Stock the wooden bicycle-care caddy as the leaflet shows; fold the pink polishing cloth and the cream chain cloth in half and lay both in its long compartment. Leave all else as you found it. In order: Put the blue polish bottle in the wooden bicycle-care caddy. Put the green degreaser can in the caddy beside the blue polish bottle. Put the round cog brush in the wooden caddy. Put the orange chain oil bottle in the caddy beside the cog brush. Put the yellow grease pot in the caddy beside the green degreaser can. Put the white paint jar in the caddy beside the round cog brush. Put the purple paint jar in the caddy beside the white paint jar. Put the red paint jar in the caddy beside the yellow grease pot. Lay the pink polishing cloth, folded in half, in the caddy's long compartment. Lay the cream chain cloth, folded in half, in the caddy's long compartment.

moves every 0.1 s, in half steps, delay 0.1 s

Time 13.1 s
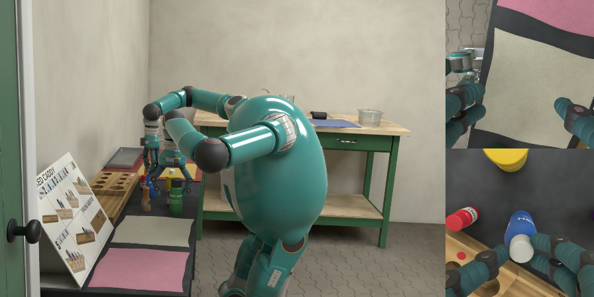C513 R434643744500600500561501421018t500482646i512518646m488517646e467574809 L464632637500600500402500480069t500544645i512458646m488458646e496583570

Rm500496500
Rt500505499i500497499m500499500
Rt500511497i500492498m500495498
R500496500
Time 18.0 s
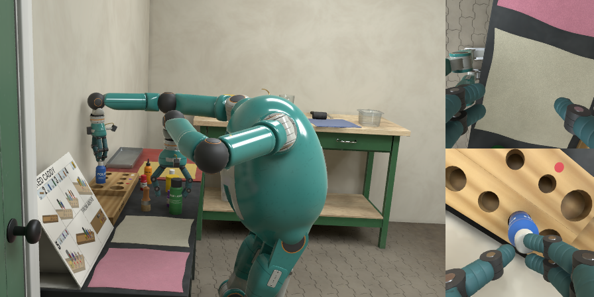C513 R379637758504600500561498421009t500487645i512512647m488513647e447578781 L465632637500600500402500480069t500544645i512458646m488458646e496584570

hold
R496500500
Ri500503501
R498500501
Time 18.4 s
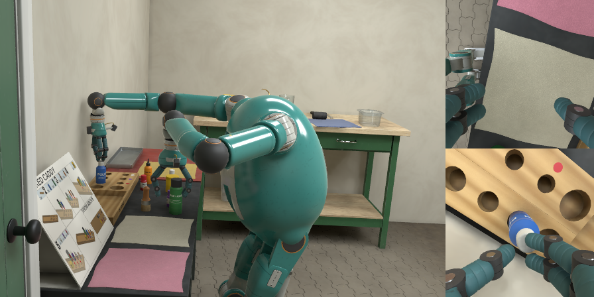C513 R379636758505600500561498421010t500487645i512514648m488513647e447578780 L465632637500600500402500480069t500544645i512458646m488458646e496584570

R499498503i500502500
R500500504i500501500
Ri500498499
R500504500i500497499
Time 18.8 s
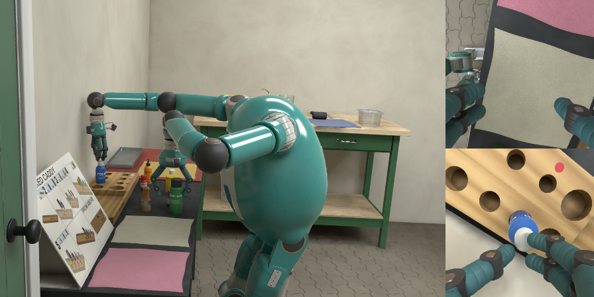C513 R378636759504600500561498421011t500487645i512516648m488513647e447578780 L464632637500600500402500480069t500544645i512458646m488458646e496583570

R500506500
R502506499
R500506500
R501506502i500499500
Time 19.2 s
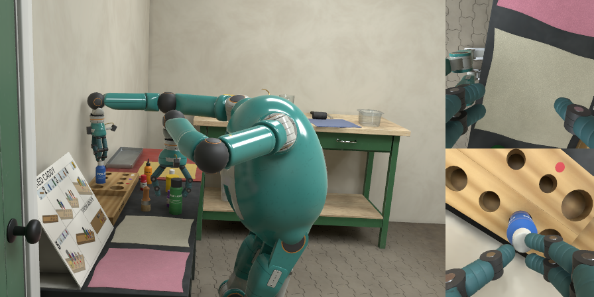C513 R378637758504600500561498421009t500487645i512513647m488513647e447578781 L465632637499600500402499480069t500544645i512458646m488458646e496583570

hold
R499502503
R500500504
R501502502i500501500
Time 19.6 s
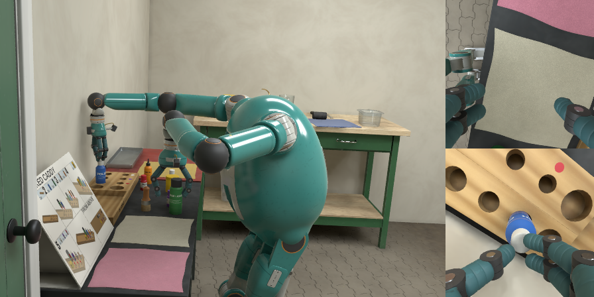C513 R379637758504600500561497421009t500487645i512512646m488513647e447578781 L465632637500600500402500480069t500544645i512458646m488458646e496584570

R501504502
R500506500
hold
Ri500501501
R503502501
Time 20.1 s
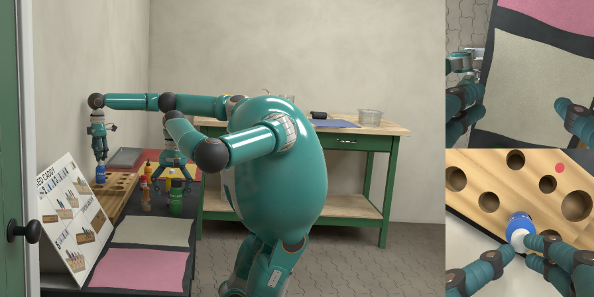C513 R379637758504600500561498421009t500487645i512512646m488513647e447578781 L465632637499600500402499480069t500544645i512458646m488458646e496583570

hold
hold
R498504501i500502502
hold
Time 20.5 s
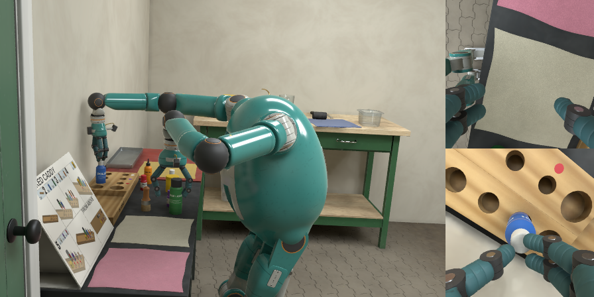C513 R379637758504600500561498421009t500487645i512512646m488513647e447578781 L465632637500600500402500480069t500544645i512458646m488458646e496584570

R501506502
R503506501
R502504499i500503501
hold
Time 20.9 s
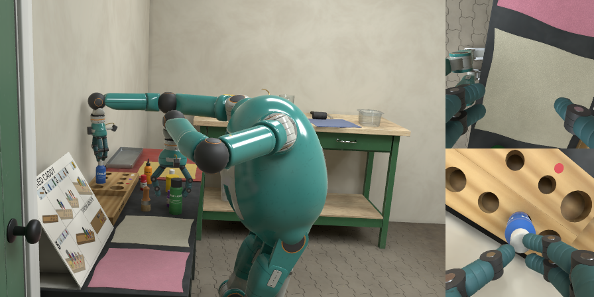C513 R379637758504600500561498421008t500487645i512511646m488513647e447578781 L465632637499600500402500480069t500544645i512458646m488458646e496584570

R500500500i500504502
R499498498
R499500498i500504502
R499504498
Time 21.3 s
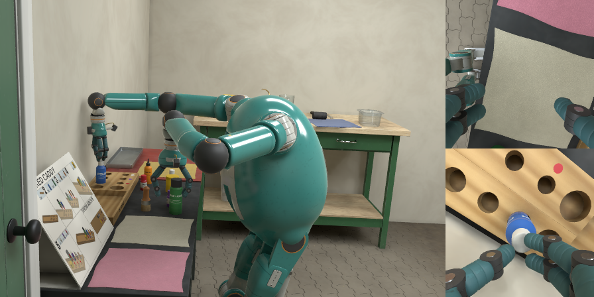C513 R379637758505600500561498421009t500487645i512513647m488513647e447578781 L464632637500600500402500480069t500544645i512458646m488458646e496584570

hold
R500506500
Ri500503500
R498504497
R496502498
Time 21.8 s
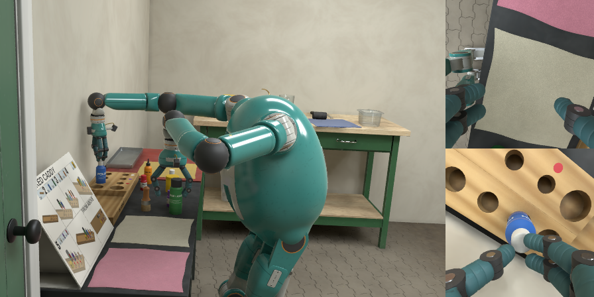C513 R379637758505600500561498421009t500487645i512512646m488513647e447578781 L465632637500600500402500480069t500544645i512458646m488458646e496584570

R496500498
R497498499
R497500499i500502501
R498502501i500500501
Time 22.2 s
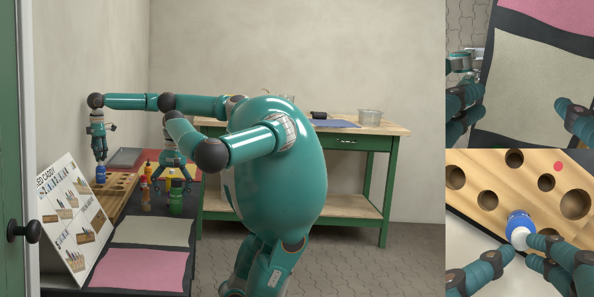C513 R378637758505600500561498421010t500487645i512515647m488513647e447578780 L464632637500600500402500480069t500544645i512458646m488458646e496584570

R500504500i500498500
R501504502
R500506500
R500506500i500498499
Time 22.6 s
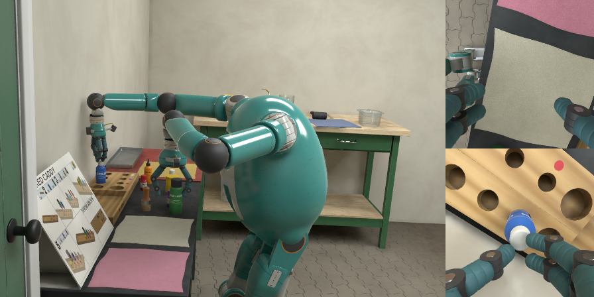C513 R378637758504600500561498421010t500487645i512514647m488513647e447579780 L464632637499600500402499480069t500544645i512458646m488458646e496583570

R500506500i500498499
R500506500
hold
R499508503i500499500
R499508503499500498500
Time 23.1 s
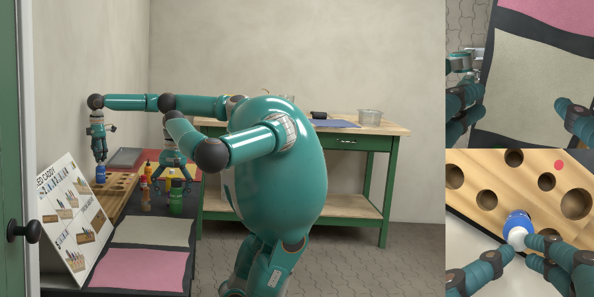C513 R378638757504600500561498421009t500486645i512513646m488513647e447579780 L465632637499600500402499480069t500544645i512458646m488458646e496583570

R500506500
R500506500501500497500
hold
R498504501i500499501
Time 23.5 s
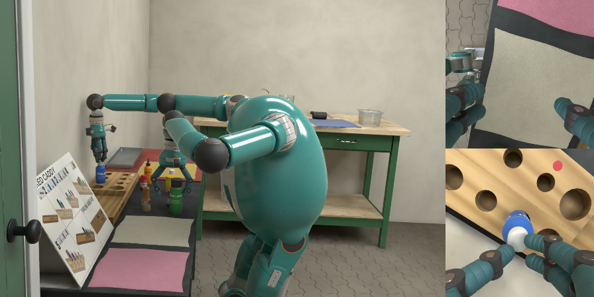C513 R378638757506600500561496421009t500486645i512512646m488513647e446579779 L465632637500600500402500480069t500544645i512458646m488458646e496584570

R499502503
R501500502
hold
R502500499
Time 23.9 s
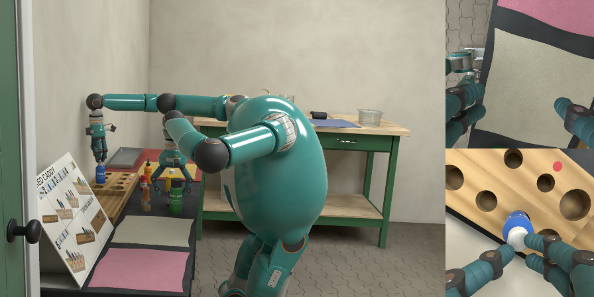C513 R378637757506600500561496421009t500486645i512512647m488513647e446579779 L465632637500600500402500480069t500544645i512458646m488458646e496584570

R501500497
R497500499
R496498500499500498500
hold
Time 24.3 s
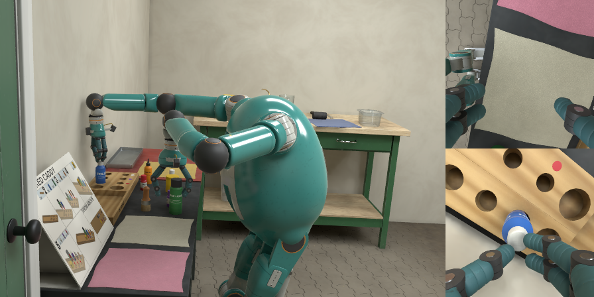C513 R378637757506600500561496421009t500486645i512512647m488513647e446579778 L464632637499600500402499480069t500544645i512458646m488458646e496583570

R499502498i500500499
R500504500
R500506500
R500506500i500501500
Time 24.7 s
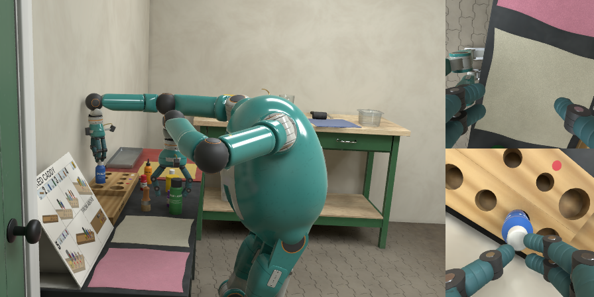C513 R378637757507600500561496421009t500486645i512512646m488513647e446579777 L464632637499600500402499480069t500544645i512458646m488458646e496583570

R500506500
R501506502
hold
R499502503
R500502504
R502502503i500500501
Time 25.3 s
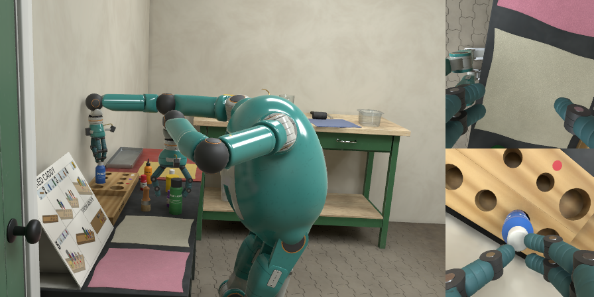C513 R378638757507600500561496421009t500487645i512513646m488513647e446579778 L465632637500600500402500480069t500544645i512458646m488458646e496584570

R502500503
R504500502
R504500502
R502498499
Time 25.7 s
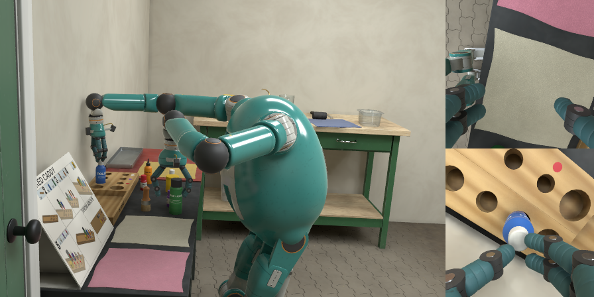C513 R379637758507600500561496421009t500486645i512513647m488513647e446579779 L464632637500600500402500480069t500544645i512458646m488458646e496584570

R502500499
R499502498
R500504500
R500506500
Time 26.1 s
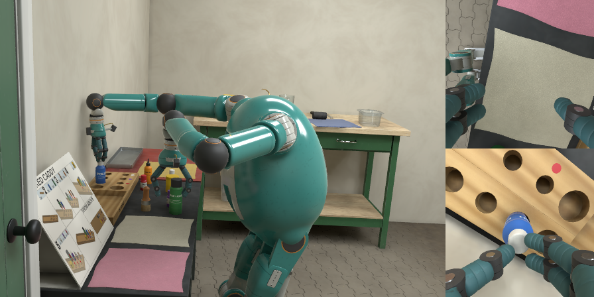C513 R379637758507600500561496421009t500486645i512513647m488513647e446579779 L464632637499600500402499480069t500544645i512458646m488458646e496583570

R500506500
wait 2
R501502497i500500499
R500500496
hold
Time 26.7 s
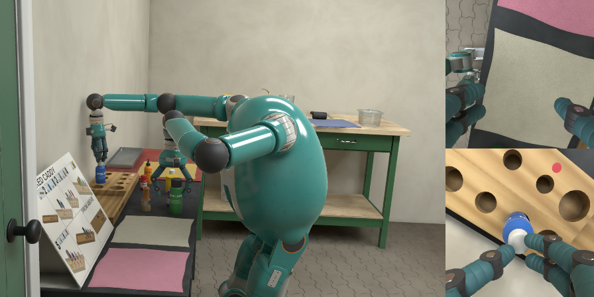C513 R379638757507600500561496421009t500486645i512513647m488513647e446579779 L465632637500600500402500480069t500544645i512458646m488458646e496584570

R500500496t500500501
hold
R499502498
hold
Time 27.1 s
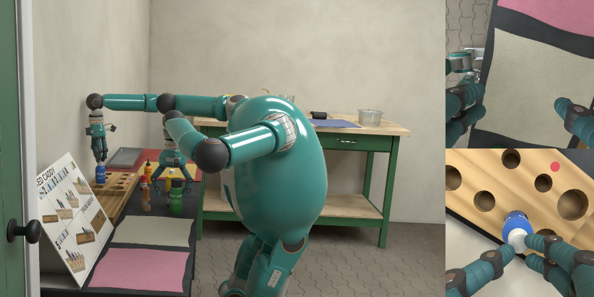C513 R379637757507600500561496421009t500487646i512513646m488513647e446579778 L465632637499600500402499480069t500544645i512458646m488458646e496583570

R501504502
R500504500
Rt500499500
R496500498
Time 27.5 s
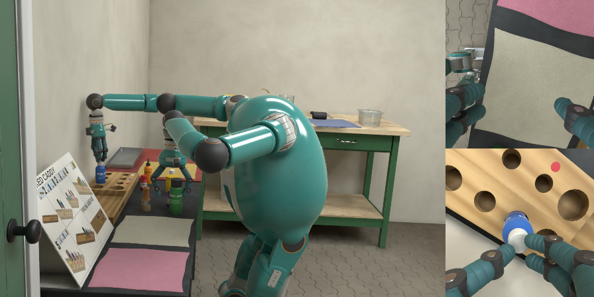C513 R379637757507600500561496421009t500487646i512513646m488513647e446579778 L465632637499600500402499480069t500544645i512458646m488458646e496583570

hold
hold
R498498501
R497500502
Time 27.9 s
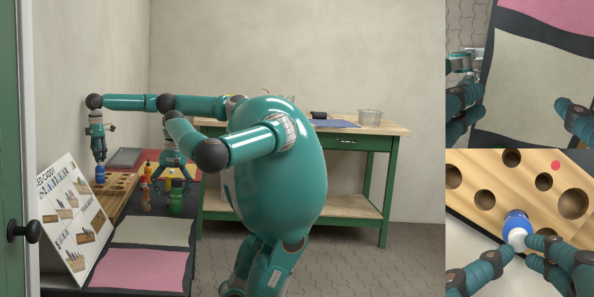C513 R378637757507600500561496421010t500486646i512513646m488513647e446579778 L464632637500600500402500480069t500544645i512458646m488458646e496584570

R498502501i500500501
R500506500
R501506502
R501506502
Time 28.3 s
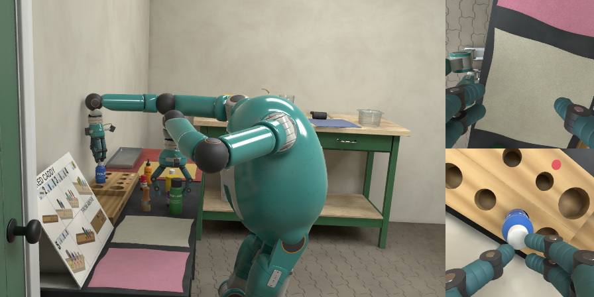C513 R378638757507600500561496421010t500486646i512513647m488513647e445579777 L464632637499600500402499480069t500544645i512458646m488458646e496583570

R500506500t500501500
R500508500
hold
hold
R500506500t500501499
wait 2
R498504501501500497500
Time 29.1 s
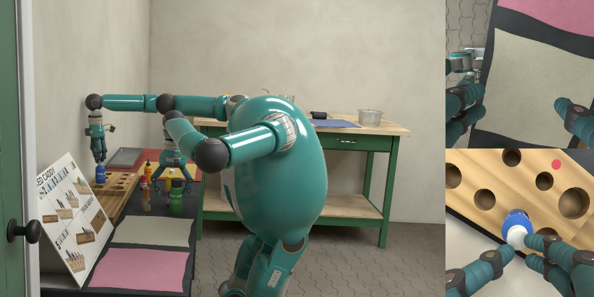C513 R378638757507600500561496421009t500486645i512512646m488513647e445579777 L465632637500600500402500480069t500544645i512458646m488458646e496584570

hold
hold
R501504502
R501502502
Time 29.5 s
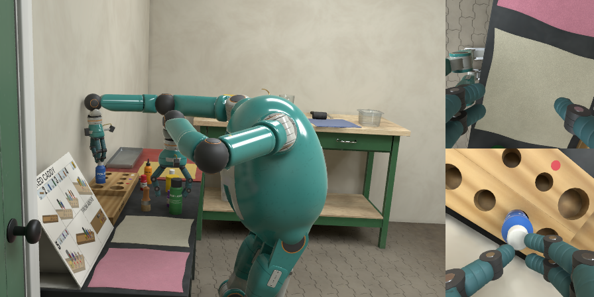C513 R378638757508600500561495421009t500486645i512513647m488513647e445579776 L465632637500600500402500480069t500544645i512458646m488458646e496584570

R498502504
hold
R499500503
R499500503i500499500
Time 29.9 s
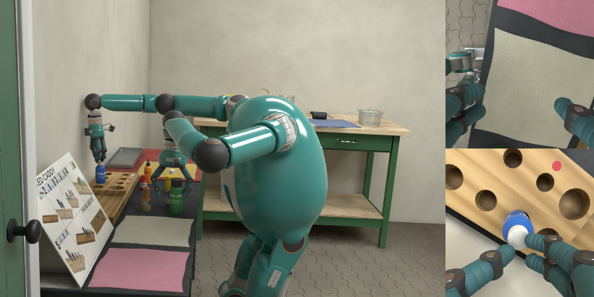C513 R378638757508600500561495421009t500487645i512513647m488513647e445579776 L465632637499600500402500480069t500544645i512458646m488458646e496583570

R499500503
R500498504t500500501
R501498502
R502502499
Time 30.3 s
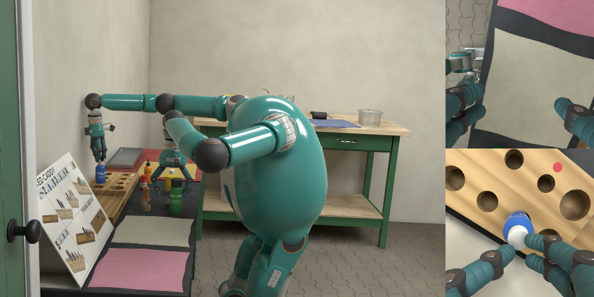C513 R378637758508600500561495421009t500487646i512513647m488513647e445579776 L464632637500600500402500480069t500544645i512458646m488458646e496583570

R502504499
R500506500
hold
R499506503
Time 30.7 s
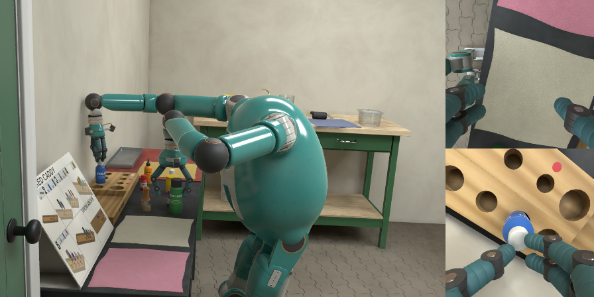C513 R378637757508600500561495421009t500487646i512513647m488513647e445579777 L465632637499600500402499480069t500544645i512458646m488458646e496583570

Rt500499499
R500502504i500499499
R503502505
R502502503
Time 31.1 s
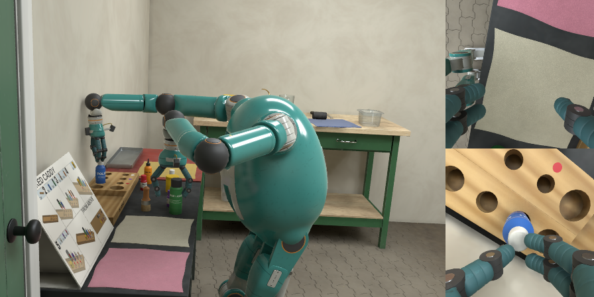C513 R378637758508600500561495421009t500486645i512513646m488513647e445579777 L465632637500600500402500480069t500544645i512458646m488458646e496584570

R501498502
R502498499
R503502498
R501506497i500500501
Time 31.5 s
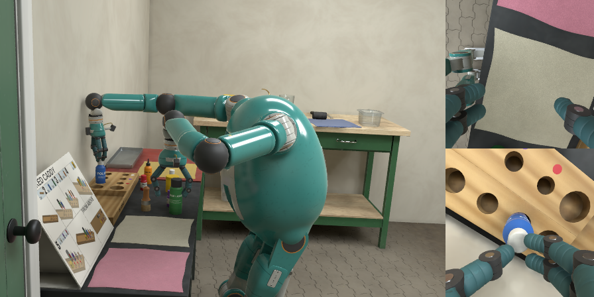C513 R379637758508600500561495421010t500486645i512512646m488513647e446579778 L464632637500600500402500480069t500544645i512458646m488458646e496584570

R500506500
R500506500t500500501
hold
Rt500500501
R501502502
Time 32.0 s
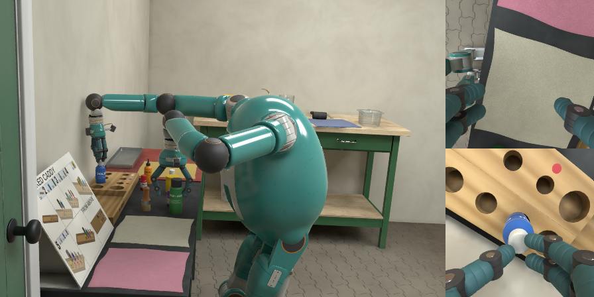C513 R379638758508600500561495421009t500487645i512513647m488513647e446579778 L465632637499600500402500480069t500544645i512458646m488458646e496583570

R501500502
R498498501
R498496501
R500494500
R500492500
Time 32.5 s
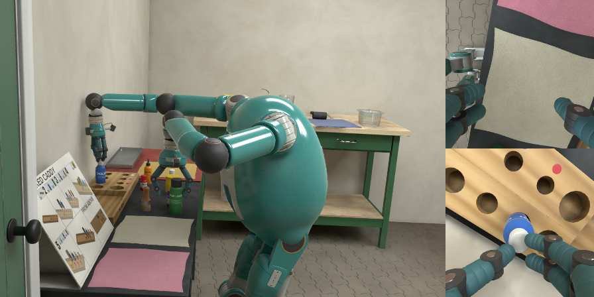C513 R378637758508600500561495421009t500487646i512513647m488513647e446579777 L464632637500600500402500480069t500544645i512458646m488458646e496584570

R500492500
R500494500
R500494500
R499494498
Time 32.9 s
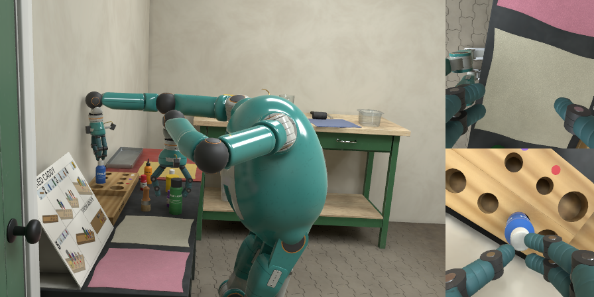C513 R378636758508600500561495421009t500486646i512513647m488513647e446578778 L464632637499600500402499480069t500544645i512458646m488458646e496583570

R499494498
R500494500
R500494500
R500494500
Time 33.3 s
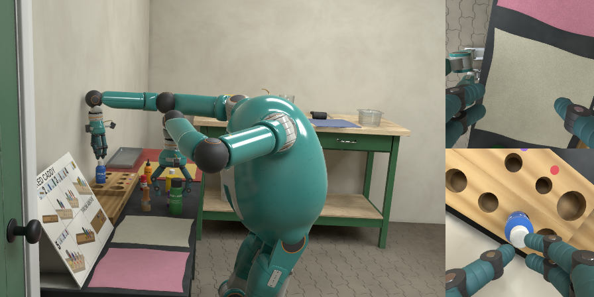C513 R378634758508600500561495421009t500486646i512513647m488513647e446578777 L464632637499600500402499480069t500544645i512458646m488458646e496583570

R500494500
R500496500
R500498500
hold
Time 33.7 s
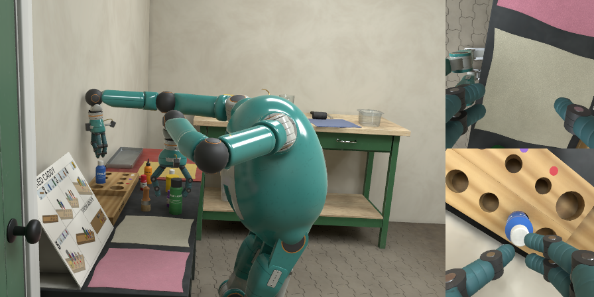C513 R378633758508600500561495421009t500486646i512513647m488513647e446577777 L464632637499600500402500480069t500544645i512458646m488458646e496583570

hold
R500502500499500503500
R502506499498500508500
R506508499497502511500
R506508499
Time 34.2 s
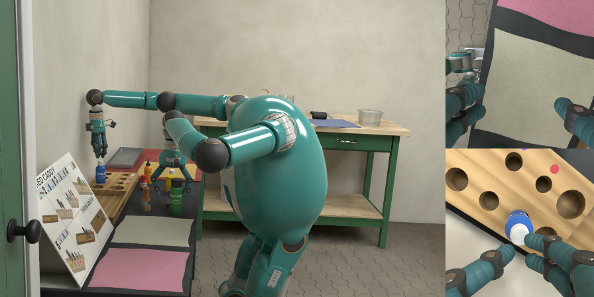C513 R378633758505600500561496421009t500486646i512513647m488513647e446577780 L464632637500600500402500480069t500544645i512458646m488458646e496583570

R503512501
R499512498
R499512498
R500512500
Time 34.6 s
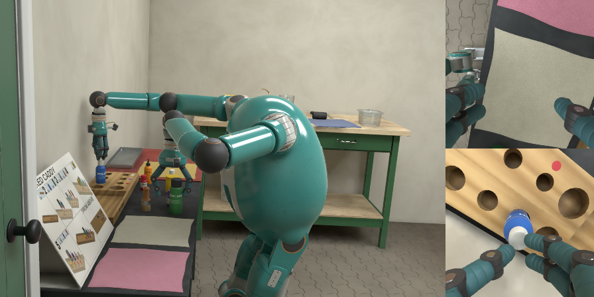C513 R379636757502600499561498420009t500486646i512513647m488513647e448579783 L464632637500600500402500480069t500544645i512458646m488458646e496583570

R501512502
R501512502
R500512500
R500500500
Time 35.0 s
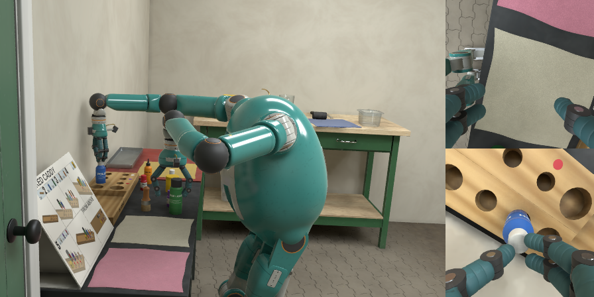C513 R379638758502600498560498420009t500487646i512512647m488513647e448580783 L465632637499600500402499480069t500544645i512458646m488458646e496583570

hold
hold
hold
hold
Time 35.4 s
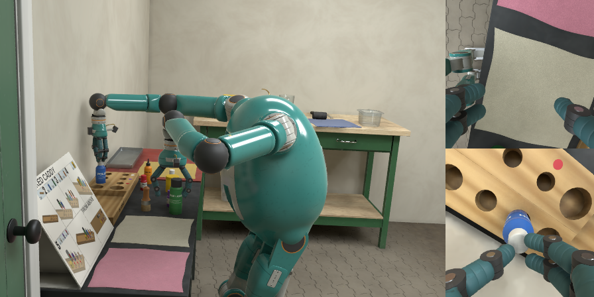C513 R379637758502600499560497420009t500486646i512513647m488513647e448580783 L465632637500600500402500480069t500544645i512458646m488458646e496584570

Ri500500499
hold
R500502500
R500504500
hold
R500504500i500500501
Rt500499500
hold
R500502500
R501500502
hold
R499498498
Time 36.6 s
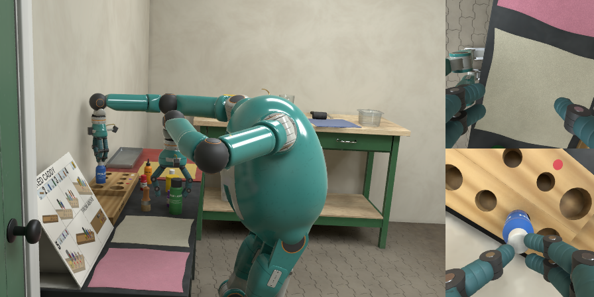C513 R379637758502600499561498420009t500486645i512512647m488513647e448580783 L465632637500600500402500480069t500544645i512458646m488458646e496584570

hold
R501502497
R502504499
R500504500t500501500
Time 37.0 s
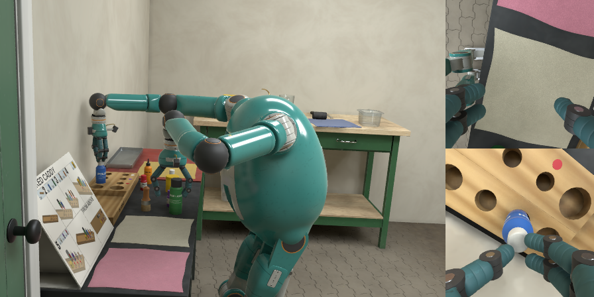C513 R379637757502600499560498420010t500486645i512513647m488513647e448580783 L464632637500600500402500480069t500544645i512458646m488458646e496583570

R500506500
hold
R498504501i500499499
R498502501
R498500501
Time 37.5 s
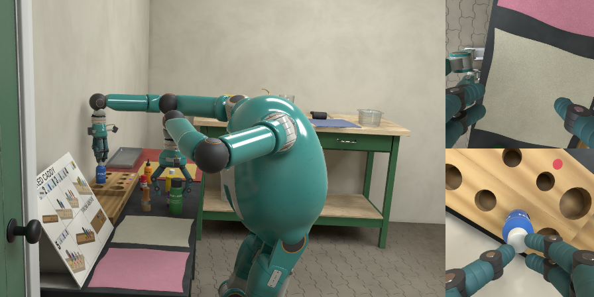C513 R379638757502600499560497420009t500487645i512513647m488513647e448580783 L465632637500600500402500480069t500544645i512458646m488458646e496583570

R497500502
R497500502
R499498503
R502500503
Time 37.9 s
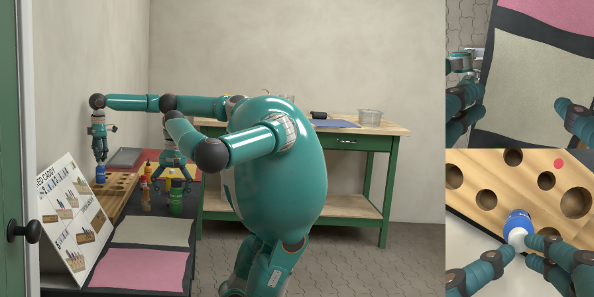C513 R379637758502600499560497420009t500487645i512513646m488513647e448580782 L465632637500600500402500480069t500544645i512458646m488458646e496584570

R501504502
Ri500499500
R500506500
R500506500
Rt500499500
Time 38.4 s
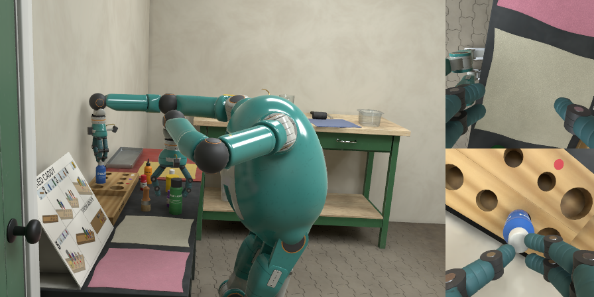C513 R379638758502600499560497420009t500487645i512513646m488513647e448580783 L465632637499600500402499480069t500544645i512458646m488458646e496583570

R498504501
R500500504
R502500503
R504500502
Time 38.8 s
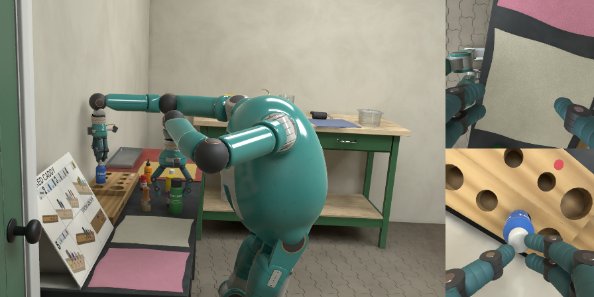C513 R379637758502600499560497420009t500486645i512513646m488513647e448580783 L464632637500600500402500480069t500544645i512458646m488458646e496584570

R504498500
R501500497
R499504498t500500501
R499504498
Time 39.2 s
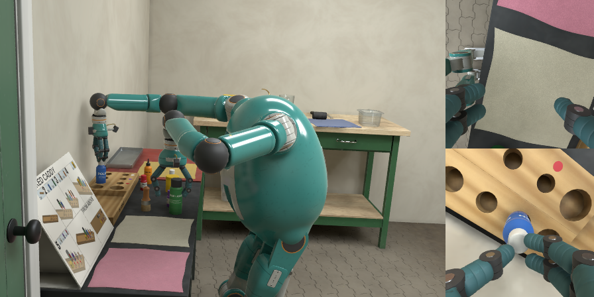C513 R379637758502600499560497420009t500486645i512512646m488513647e448580784 L464632637499600500402500480069t500544645i512458646m488458646e496584570

R500504500
R500506500
hold
R503504501
R503502498i500500501
hold
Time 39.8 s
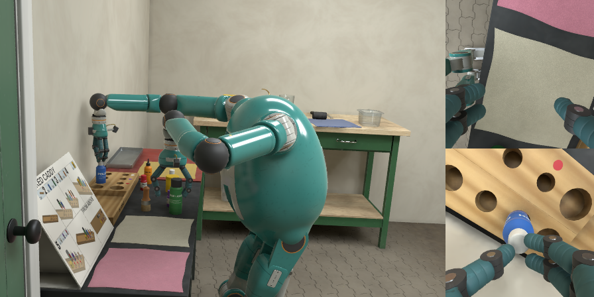C513 R380637758502600499560498420009t500486646i512512647m488513647e448580784 L465632637500600500402500480069t500544645i512458646m488458646e496584570

R499500498t500500499
R498498497
R498500497i500500499
R498498497
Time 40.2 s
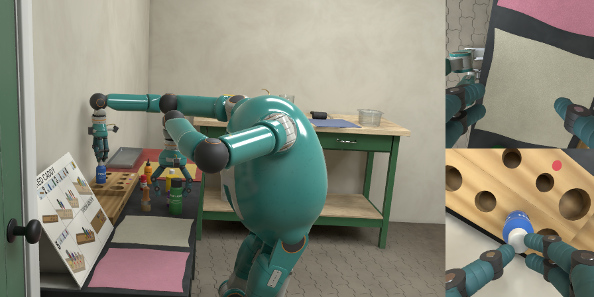C513 R379637757502600499560497420009t500486645i512512647m488513647e448580783 L464632637500600500402500480069t500544645i512458646m488458646e496584570

R496498498
hold
R498504501
hold
